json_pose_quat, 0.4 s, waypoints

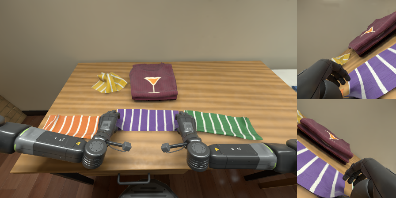R 421 -147 833, 48 0 -88, 88 -2 48, 33, tips 15 23 124, 21 71 125, 4 71 125, -12 71 122, -28 73 109. L 427 158 835, 48 -1 -88, -88 1 -48, 33, tips 15 -23 124, 21 -71 125, 4 -71 125, -12 -71 122, -28 -72 109. Base. Head 0 46. Camera 120 0 1374, 65 0 -76, 0 -100 0
{"right": {"position": [0.421, -0.147, 0.833], "rotation": [0.175, 0.691, 0.679, 0.176], "gripper": 0.033, "thumb": [0.015, 0.023, 0.124], "index": [0.021, 0.071, 0.125], "middle": [0.004, 0.071, 0.125], "ring": [-0.012, 0.071, 0.122], "little": [-0.028, 0.073, 0.109]}, "left": {"position": [0.427, 0.158, 0.835], "rotation": [0.172, -0.679, 0.691, -0.178], "gripper": 0.033, "thumb": [0.015, -0.023, 0.124], "index": [0.021, -0.071, 0.125], "middle": [0.004, -0.071, 0.125], "ring": [-0.012, -0.071, 0.122], "little": [-0.028, -0.072, 0.109]}, "base": [0.000, 0.000, 0.000], "head": [0.000, 0.799]}

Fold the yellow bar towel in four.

{"right": {"position": [0.396, -0.148, 0.845], "little": [-0.027, 0.073, 0.109]}, "left": {"position": [0.402, 0.157, 0.847]}}
